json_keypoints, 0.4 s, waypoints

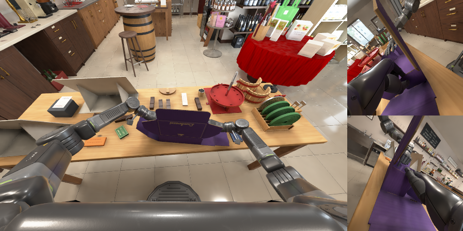R 433 -181 818, 2 58 -82, 26 79 56, 28, tips 56 103 74, 26 140 102, 4 153 102, -18 145 97, -39 126 81. L 439 81 857, -12 -20 -97, 8 97 -21, 0, tips 16 -42 123, 17 -52 126, 6 -45 63, -10 -43 56, -22 -42 51. Base. Head 0 52. Camera 66 -1 1464, 62 0 -78, 0 -100 0
{"right": {"points": [431.3, -250.6, 916.1, 427.0, -200.4, 804.6, 439.7, -162.6, 831.5], "thumb": [56.4, 103.4, 74.1], "index": [26.5, 139.8, 101.5], "middle": [4.3, 153.3, 102.1], "ring": [-18.0, 145.1, 97.0], "little": [-39.2, 126.2, 80.8]}, "left": {"points": [453.9, 105.5, 974.2, 440.3, 91.2, 855.4, 438.7, 71.7, 859.6], "thumb": [15.6, -41.8, 122.7], "index": [16.7, -52.4, 125.6], "middle": [6.4, -44.8, 63.1], "ring": [-10.3, -42.9, 56.2], "little": [-21.9, -41.9, 50.6]}, "base": [0.0, 0.0, 0.000], "head": [0.000, 0.900]}

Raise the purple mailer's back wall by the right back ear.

{"right": {"points": [422.8, -248.4, 908.6, 419.5, -199.2, 796.6, 431.9, -161.1, 823.3], "thumb": [55.9, 103.6, 74.2], "index": [26.9, 142.6, 97.8], "middle": [4.4, 153.4, 101.9], "ring": [-17.2, 144.7, 97.5], "little": [-41.3, 120.0, 88.1]}, "left": {"points": [452.8, 106.0, 969.8, 439.4, 92.3, 850.9, 437.8, 72.8, 855.0], "thumb": [17.1, -71.9, 106.6], "index": [24.7, -13.4, 99.6], "ring": [-10.4, -43.2, 56.1], "little": [-21.5, -42.0, 50.5]}}
